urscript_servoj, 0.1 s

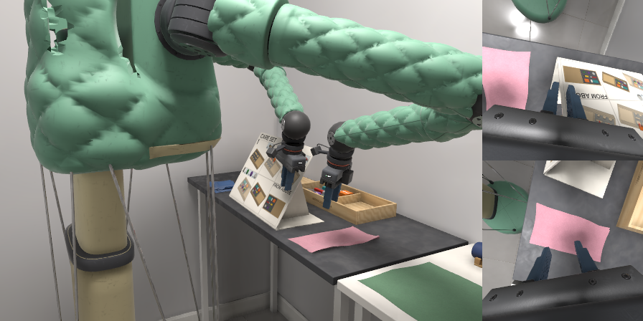R joints 71 48 -105 127 60 -60 -33, 531 -94 141, 4 26 -96, 88 45 15, 44. L joints 86 26 -122 128 68 -81 -76, 473 62 160, 2 26 -97, 5 97 26, 16. Torso joints 931. Base. Camera -260 -1079 537, 44 87 -21, 89 -45 -1
servoj([1.2348, 0.8339, -1.8395, 2.2115, 1.0413, -1.0461, -0.5746]) # right
rq_move(154) # right
servoj([1.4995, 0.4565, -2.1207, 2.2325, 1.1924, -1.4186, -1.3269]) # left
rq_move(218) # left
set_torso([0.931])
set_base([0.000, 0.000, 0.0000])

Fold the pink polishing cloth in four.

servoj([1.1926, 0.7651, -1.8269, 2.2529, 0.9759, -1.2255, -0.2055]) # right
servoj([1.5389, 0.6235, -2.1300, 2.3177, 1.1512, -1.3214, -1.4104]) # left
set_base([0.000, 0.000, -0.0004])
